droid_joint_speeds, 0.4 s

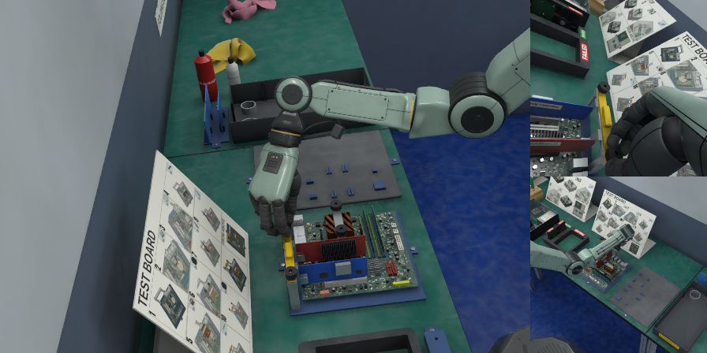R joints 1 36 65 34 -88 -68, 719 107 109, 0 0 -100, 36 93 0, 13, tips 17 39 148, 31 71 149, 9 71 150, -13 51 68. Torso joints 709. Base. Camera 490 1070 991, 20 -77 -61, -98 -16 -12

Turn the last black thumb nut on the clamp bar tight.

[-0.03, -0.19, 0.34, -0.17, 0.19, 0.58, 1.00, 0.004, 0.000, 0.000, 0.000, 0.000, 0.000, 0.000, 0.000, 0.000, -0.003, 0.000, -0.003, 0.000, 0.000, 0.000, 0.000]
